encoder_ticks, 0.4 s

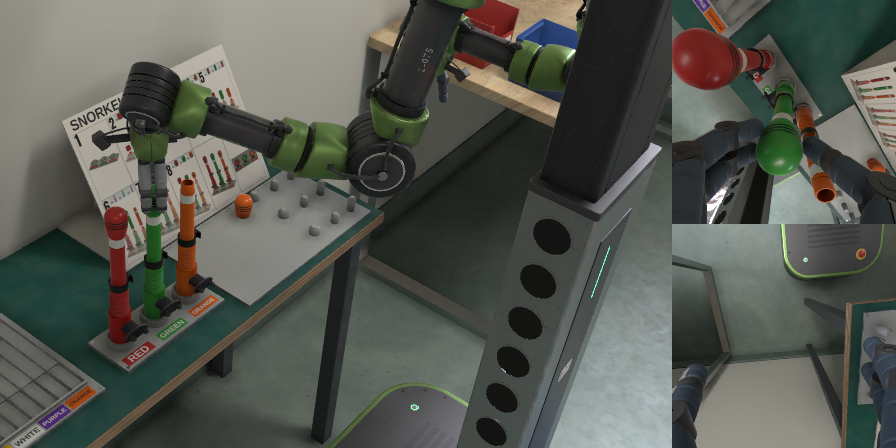R joints -7 -19 112 -40 -97 -87, 334 -260 947, 0 0 -100, 0 100 0, 126, tips 0 -75 146, 12 74 147, -12 74 147. L joints 40 4 105 39 -100 111, 433 429 1036, -4 0 -100, 76 -65 -2, 33, tips 0 24 144, 12 -25 146, -12 -27 146. Torso joints 815. Base. Camera -468 1309 1984, 42 -67 -62, -80 -60 10
1970,1828,3326,1596,947,1061,126,0,-75,146,12,74,147,-12,74,147,2501,2090,3248,2491,911,3307,33,0,24,144,12,-25,146,-12,-27,146,815,0,0,2048

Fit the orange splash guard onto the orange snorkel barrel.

1970,1828,3326,1596,947,1061,126,0,-75,146,12,74,147,-12,74,147,2454,2088,3332,2487,881,3403,39,0,28,145,12,-28,146,-12,-28,146,815,0,0,2048
